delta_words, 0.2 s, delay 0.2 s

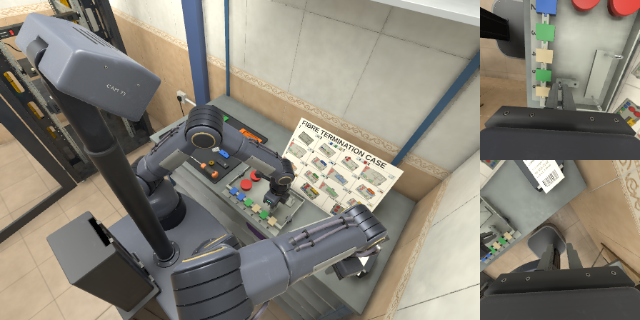R 245 652 202, 0 100 0, 28 0 -96, 26. L 155 838 482, -1 100 0, 65 0 76, 8. Base. Camera 902, 2 76 65, 100 -2 0

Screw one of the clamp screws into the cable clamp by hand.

R tipaway 0 L left 2 down 7 close 8 B500500500
